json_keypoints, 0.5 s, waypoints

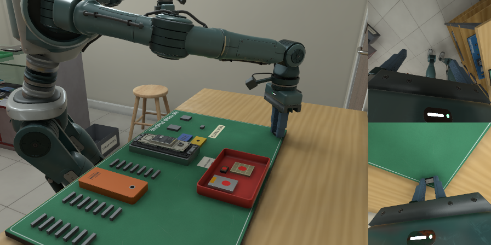R 561 -458 27, 0 0 -100, 13 99 0, 21. L 453 242 196, 0 0 -100, 0 -100 0, 110. Base. Camera 65 -1098 383, 31 86 -40, 94 -33 1
{"right": {"points": [561.2, -458.0, 146.9, 558.7, -478.1, 26.8, 563.8, -437.3, 26.9]}, "left": {"points": [452.8, 242.4, 315.7, 452.9, 177.3, 195.8, 452.7, 307.3, 195.7]}, "base": [0.0, 0.0, 0.000]}

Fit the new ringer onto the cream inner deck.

{"right": {"points": [534.3, -455.0, 187.8, 531.1, -473.0, 67.8, 537.5, -436.6, 67.8]}, "base": [0.0, 0.1, 0.000]}
